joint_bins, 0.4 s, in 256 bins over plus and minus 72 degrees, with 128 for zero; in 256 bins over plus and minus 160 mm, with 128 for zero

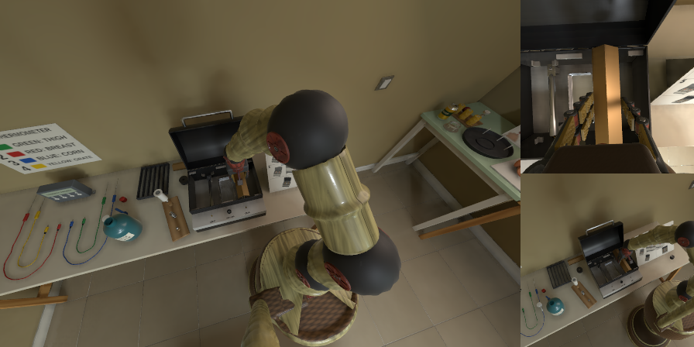R joints -18 -2 41 106 -13 23 33, 514 129 188, 23 -2 -97, -7 -100 1, 55. Torso joints 335. Base. Camera 43 172 952, 51 -17 -85, -31 -95 0

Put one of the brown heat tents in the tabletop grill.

128 133 133 125 123 121 133 88 128 128 128 128
